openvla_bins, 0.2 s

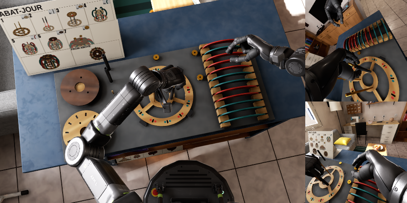R 276 -163 1007, -69 29 67, -24 -96 16, 14, tips 15 32 124, 24 61 126, 6 61 125, -10 40 66, -21 39 60. L 74 -49 1062, 1 27 96, -85 51 -13, 19, tips 15 -29 124, 24 -64 125, 6 -64 125, -10 -40 62, -21 -39 57. Base. Camera 1165, -1 -27 -96

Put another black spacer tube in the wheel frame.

128 128 128 128 128 128 37 128 128 128 128 128 128 128 128 128 128 128 128 128 128 128 127 120 99 128 128 127 53 128 128 128 128 128 128 128 128 128 128 128 129 128 128 128 128 128 128
